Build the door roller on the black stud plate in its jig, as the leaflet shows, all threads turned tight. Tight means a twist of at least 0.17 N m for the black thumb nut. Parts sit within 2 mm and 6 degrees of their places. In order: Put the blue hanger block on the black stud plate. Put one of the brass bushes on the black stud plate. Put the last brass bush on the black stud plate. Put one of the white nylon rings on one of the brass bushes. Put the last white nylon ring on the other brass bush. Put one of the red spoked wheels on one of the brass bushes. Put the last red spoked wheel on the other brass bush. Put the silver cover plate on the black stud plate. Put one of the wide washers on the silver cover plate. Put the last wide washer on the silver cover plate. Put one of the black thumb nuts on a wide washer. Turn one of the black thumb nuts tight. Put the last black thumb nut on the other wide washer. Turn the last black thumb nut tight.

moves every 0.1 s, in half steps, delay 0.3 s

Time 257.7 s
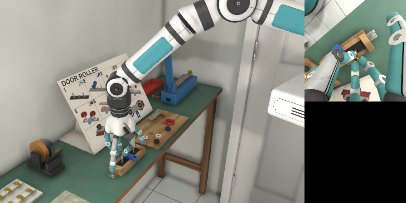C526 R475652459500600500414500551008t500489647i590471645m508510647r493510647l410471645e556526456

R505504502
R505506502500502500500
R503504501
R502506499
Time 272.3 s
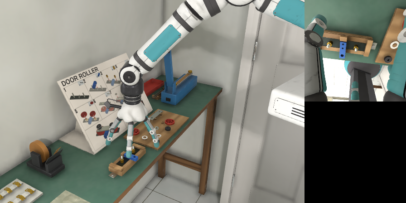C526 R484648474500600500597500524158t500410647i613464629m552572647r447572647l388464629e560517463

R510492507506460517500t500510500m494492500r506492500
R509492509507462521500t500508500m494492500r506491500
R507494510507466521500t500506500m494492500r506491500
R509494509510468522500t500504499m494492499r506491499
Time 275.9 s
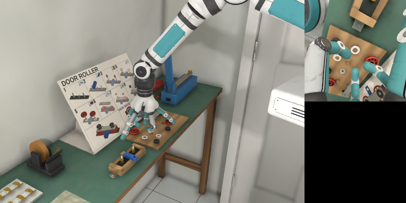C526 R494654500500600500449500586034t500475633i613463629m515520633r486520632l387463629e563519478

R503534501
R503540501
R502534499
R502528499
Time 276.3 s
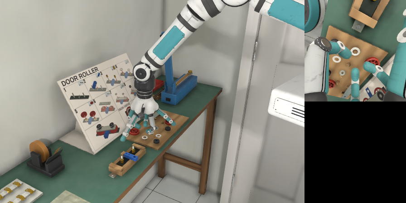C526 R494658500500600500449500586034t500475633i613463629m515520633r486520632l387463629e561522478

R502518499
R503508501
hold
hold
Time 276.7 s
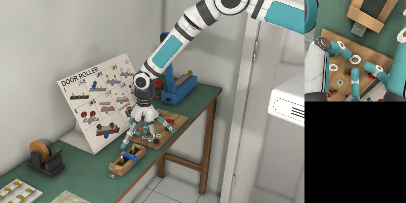C526 R494664500500600500449500586034t500475633i613463629m515520633r486520632l387463629e560526478

hold
Rt500504500m498497500r502498500
Rt500505500m497496500r503496500
Rt500505500m497496500
Rt500505500m497496500r503496500
Rt500504500m497496500r503496500
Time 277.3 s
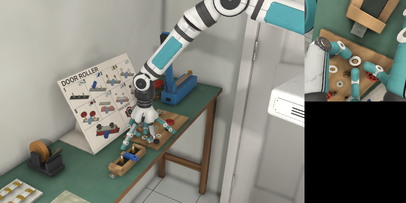C526 R494665500500600500449500586033t500475633i613463629m514520633r486520632l387463629e560527479

Rt500504500m497496500r503496500
Rt500505500m497496500r503496500
Rt500501500m500499500r500499500
Rt500502498i498500502m499498498r501498498l501501502
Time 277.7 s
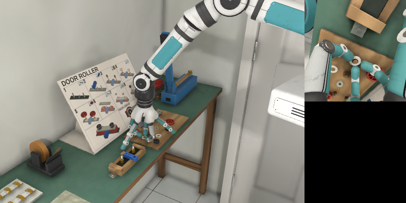C526 R494665500500600500449500586020t500483633i613463629m510515633r490514633l387463629e560527479

Rt500503496i494502505m498497496r502497496l506502505
Rm498497497r502497497
Ri494502505l507503506
Ri494502505l503501503
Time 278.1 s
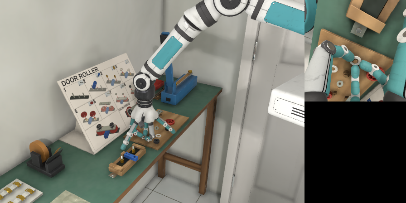C526 R494665500500600500449500586018t500483633i613463629m510514633r490514633l387463629e560527479

Rt500503498i494502505l501500501
Ri494502504
R501486497500498500500i494502504
R500464496500496500500
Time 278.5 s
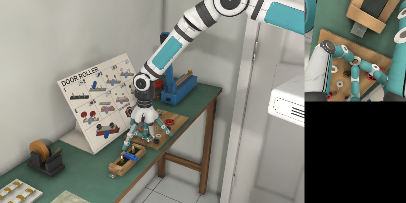C526 R494665500500600500449500586018t500483632i605466636m510514633r490514632l398467638e560527479

R494442481500492500500i495502503l501501501
R482432455500484500500
R470438428500478500500
R461454408500474500500i497501501
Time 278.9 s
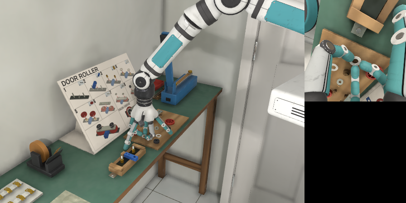C526 R494660500500600500448500585018t500483632i598468640m510514633r490513632l397466638e561522477

R456472397500472500500
R455488393500472500500
R458504401498472501500
R463518412498474501500
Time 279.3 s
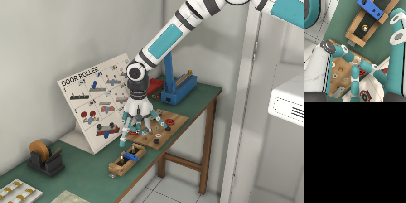C526 R486649483500600500434500575018t500483632i594470643m510514633r490513632l398467639e560518466

R473528433500480500500
R486532463500486500500
R496534486498492501500
R501534497
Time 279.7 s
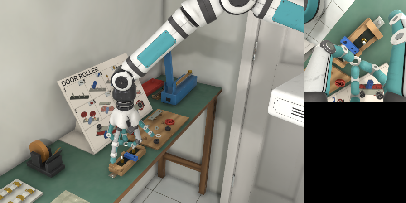C526 R476651462500600500420500560018t500483632i593470643m510514633r490513632l398467639e556526457

R502524499
R504510498
hold
R503498501501500502500
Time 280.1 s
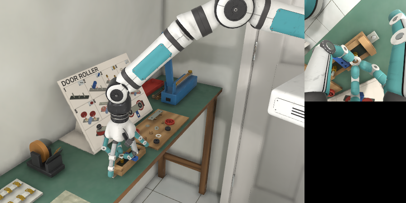C526 R475659459501600500417501556018t500483632i593470643m510514633r490513632l398467639e554532456

hold
hold
hold
R503498501
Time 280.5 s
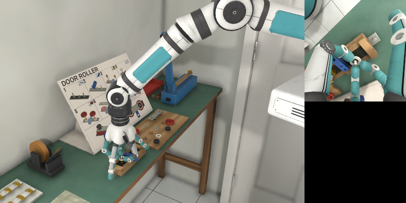C526 R475660459500600500417500556018t500483632i593470643m510514633r490513632l398467639e554532456

R503500501
R503504501
R502504499
R504504498
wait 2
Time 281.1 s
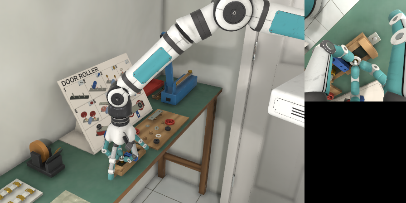C526 R475661460500600500417500556018t500483632i593470643m510514633r490513632l398467639e554533456

hold
R503498501t500502499m499499499r501499499
R503500501t500501500m500499500r500499500
Rt500499500m500501500r500501500
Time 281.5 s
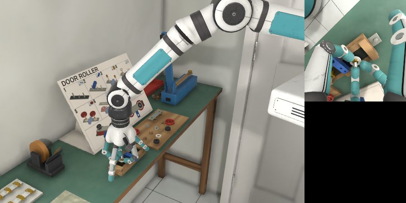C526 R475662459500600500417500556018t500483632i593470643m510514633r490513632l398467639e554533456

Rm501501500r499501500
Rt500498500m501502500r499502500
R502492499t500496500i507498496m502503500r498503500l496499497
R502476499t500493500i513496492m504506500r496506500l494498495
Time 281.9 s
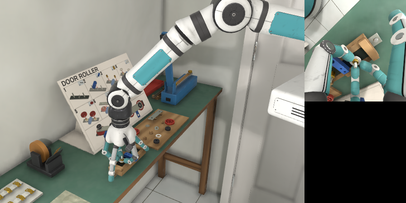C526 R475662459500600500417500556019t500482633i593470643m510514633r490514633l398467639e554533456

R503458501501496502500i514495491l495498496
R510454509501476513500i512496491l496498496
R518460516504458524500i508497494l496499497
R524470524508450533500i506498495l496499497
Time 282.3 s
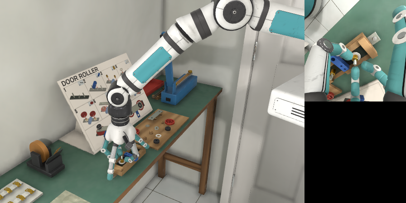C526 R475659459500600500417500556028t500477633i601468638m513518632r487518632l395466636e554532456

R526480530512452541500l495499496
R532486536515462544500
R534488537518470545500l496498496
R533490540518476540500i502499498
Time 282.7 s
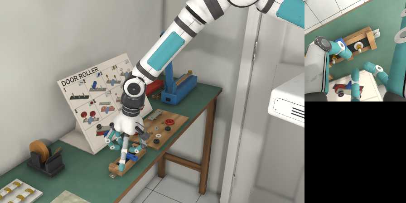C526 R478651464475597502406475523034t500475633i612464630m514520633r485520633l392465633e561514458

R534490542520480535500
R535492550529474531500l497499497
R540494556543460522500i501500499
R544494559552448509500
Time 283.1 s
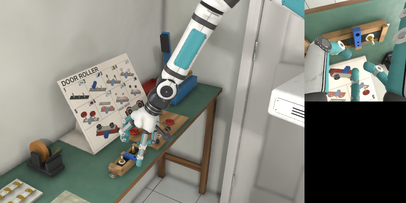C526 R484649473447585507415447500034t500475633i612463630m514520633r485520633l389464631e566506462

R546496563553444492500
R546498563550444474500
R539498557540448462500
R534500551524458456500
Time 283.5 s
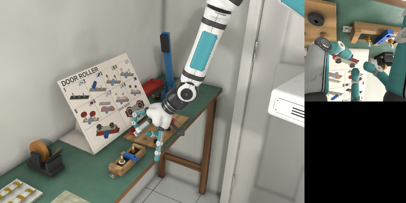C526 R493648486438577514428450452034t500475633i613464629m514520633r485520633l388464630e568504469

R531502550507476451500
R530504548497482449500
R526504543495476450500
R523506536495464454500
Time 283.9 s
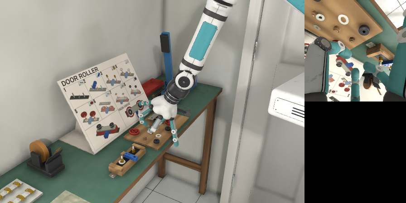C526 R501649496456589513437480425034t500475633i613463629m514520633r485520633l388464630e571502473

R518512531494452457500
R515518524492454467500
R508526512494470483500
R505524502499486494500
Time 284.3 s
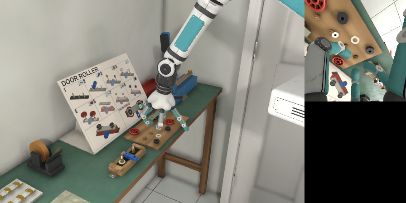C526 R506651504488599504452498412034t500475633i613463629m514520633r485520633l388464630e571505479

R504512498
hold
hold
R502516499
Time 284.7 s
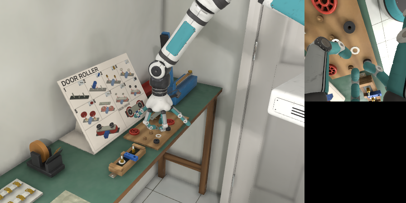C526 R508656507500600500470500404034t500475633i613463629m514520633r485520633l388464630e567513482

R502534499
R502542499
R503536501
R503526501
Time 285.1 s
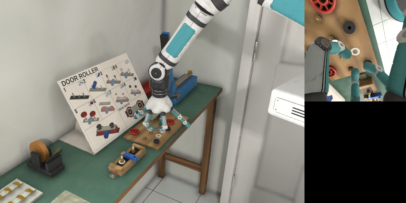C526 R508660507500600500470500405034t500475633i613463629m514520633r485520633l388464630e566516483

R502518499
R502508499
hold
hold
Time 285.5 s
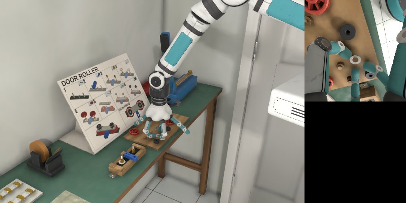C526 R508667507500600500470500405034t500475633i613463629m514520633r485520633l388464630e564521484

Rt500502500m499499500r501499500l499500499
Rt500505500m497496500r503496500
hold
Rt500505500m497496500r503496500
Rt500504500m497496500r503496500
Rt500504500m497496500r503496500
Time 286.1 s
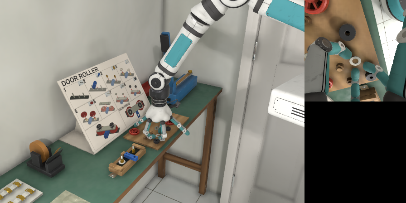C526 R508667507500600500470500405029t500478633i613463629m513518633r487518633l389464631e564522484

Rt500505500m497496500r503496500
Rt500505500m497496500r503496500
Rt500501499i499500501m500499499r500499499
Rt500503497i496501503m498497497r502497497l500500499
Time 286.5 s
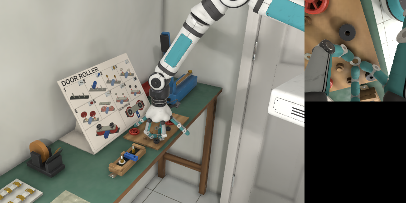C526 R508667507500600500470500405018t500483633i613463629m510514633r490514633l389464631e564522484

Rt500503496i494502505r502497496l503501503
Ri494502505l505502504
Ri494502505l505501504
Ri494502505l505501504
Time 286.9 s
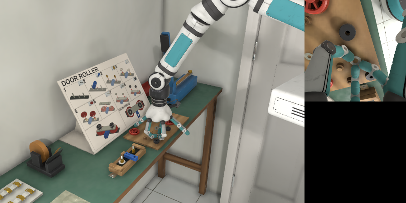C526 R508667507500600500470500405018t500483633i611464631m510514633r490514633l391464632e564522484

Ri494502505r502498498l506502505
R504496500i494502504l505502504
R504480500i494502504
R501462497500506500500
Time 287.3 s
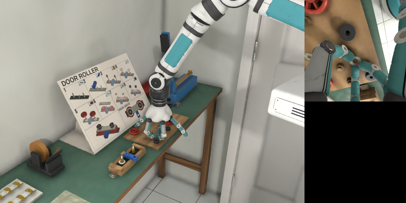C526 R508667507500600500470500405018t500483633i604466637m509514633r490514632l393465635e564521484

R492450486498530501500i496501502
R481448471497558499500
R470454457499576498500i497501502
R460464445500584500500
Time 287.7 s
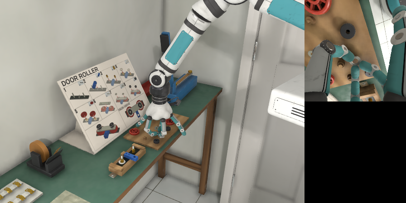C526 R508662506499600500466500406018t500483633i598468641m509514633r490514632l400468640e565516482

R456476436500586500500
R455484433500586500500
R455492433500588500500
R455496434498588501500
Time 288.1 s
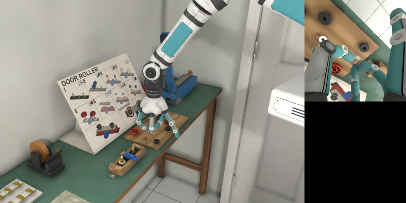C526 R500653496500600500420500440018t500483633i595469643m509514633r490514632l400468640e564514475

R458502440498586501500
R463508446500582500500
R474516461500570500500
R487522475499552503500
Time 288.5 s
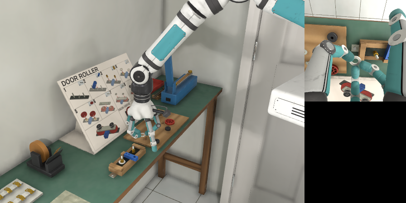C526 R489652482500600500400500501018t500483633i594469643m509514633r490514632l400468640e560518467

R496528491499528503500
R501528497
R502516499
hold
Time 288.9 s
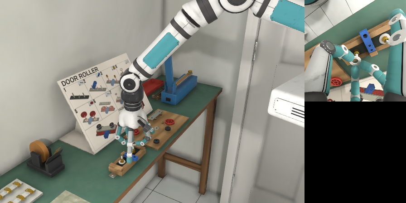C526 R484656474500600500411500546018t500483633i594469643m509514633r490514632l400468640e557524464

hold
hold
R503498501
hold
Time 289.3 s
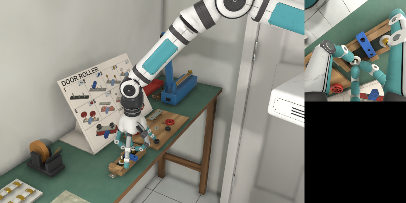C526 R484660474500600500412500547018t500483633i594469643m509514633r490514632l400468640e557526464

R503502501
R503504501
R502504499
R502502499
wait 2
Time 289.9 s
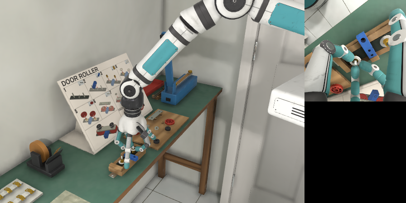C526 R484661474500600500412500547018t500483633i594469643m509514633r490514632l400468640e556526464

hold
R503500501t500502499m499498499r501499500l499500499
Rt500501500m500499500r500499500l499500500
Rt500499500m500501500r500501500
R504498498m501501500r499501500
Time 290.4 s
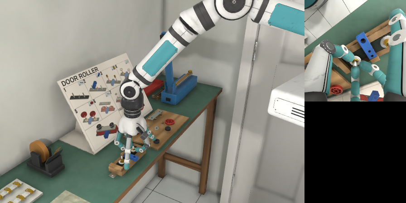C526 R484661474500600500412500547018t500483633i594469643m509514633r490514633l400468640e556527464

Rt500498500m501502500r499502500
R502494499t500496500i508498495m503504500r497503500l495498496
R503474501t500493500i512496492m505506500r496506500l491497493
R503456503502500504500t500490500i514495489m506508500r494508500l490496492
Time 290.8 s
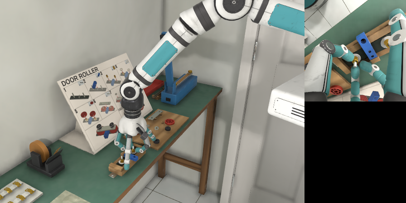C526 R484662474500600500412500547019t500482633i594469643m510514633r490514633l400468640e556527464

R514452516502506519500t500489500m507509500r493509500l492497493
R526460530505514535500t500490502i507497493m506508502r494508502
R535470544508516547500t500494502i505498496l498499498
R539478548508512551500l497499497
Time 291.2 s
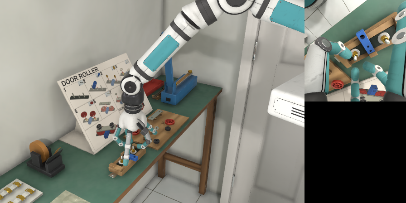C526 R485655476494600501413494548039t500472633i607465634m516522633r484522633l390464632e559519464

R543486557512508552500i502500499
R548488568517508552500
R556490582516514545500l497499497
R565490596511520535500
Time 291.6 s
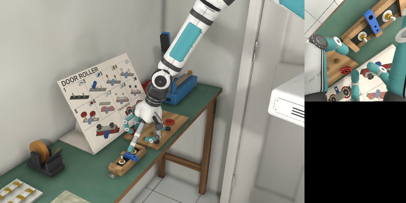C526 R492650486459591510426461555051t500466635i613463629m520527635r480527634l389464631e568505469

R565492602503522512500
R562496599494522487500
R554500592488520468500
R547502582482516455500
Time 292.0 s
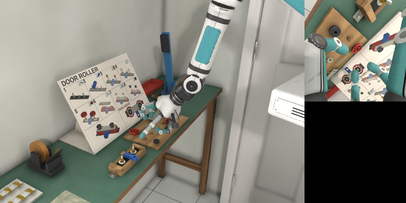C526 R503648503441578522444441558052t500466635i613464629m520527635r480527634l389464631e571503476

R538502571478510451500
R532504562475508450500
R529508555473510453500
R527514545474512457500
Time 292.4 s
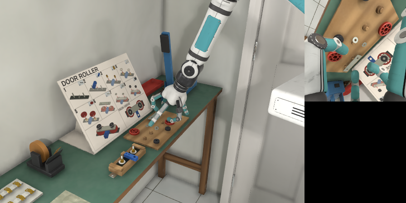C526 R515649524469594518439466572052t500466635i613464629m520527635r480527634l388464630e578502488

R516522526481510471500
R507528510492506488500
R503518501498504496500
hold
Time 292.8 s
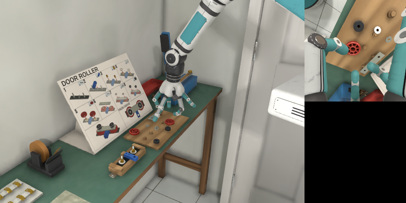C526 R521653533498600501439498579052t500466635i613464629m520527635r480527634l388464630e576511496

hold
hold
R503516501
R504536498
R504542498
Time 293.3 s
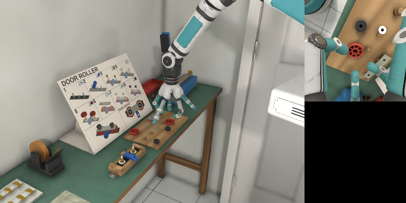C526 R521655533500600500441500581052t500466635i613464629m520527635r480527634l388464630e575514497

R502534499
R503526501
R503518501
R502508499
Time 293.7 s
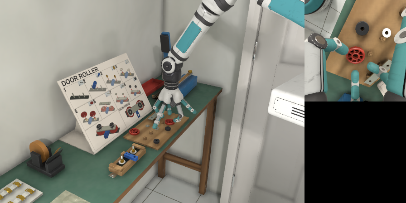C526 R521663533500600500441500581052t500466635i613464629m520527635r480527634l388464630e572520498

R502502499
hold
hold
Rt500504498m498497498r502498498l499500499
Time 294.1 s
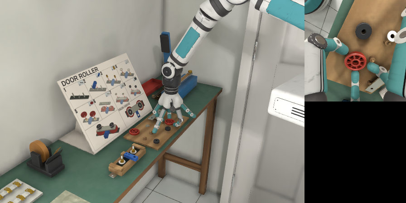C526 R521666533500600500441500581052t500466635i613464629m520527635r480527634l388464630e572522499

Rt500505498m497496498r503496498
Rt500505498
Rm498497499r502497499
Rm497495500r503496500
Rt500496501r503496500
